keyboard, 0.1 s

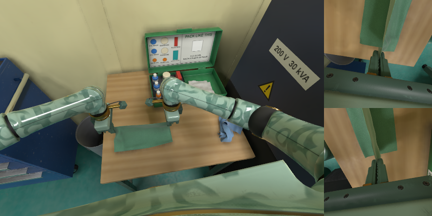R 32 587 313, -2 100 -8, -15 8 99, 2. L -217 588 279, 6 100 -6, 16 -7 -99, 2. Base. Head -11 56. Camera 687, 0 83 56, 100 0 0

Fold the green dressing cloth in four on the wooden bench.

R> d1 r6 s5 i1 z3 L> d1 r6 s6 i1 z3
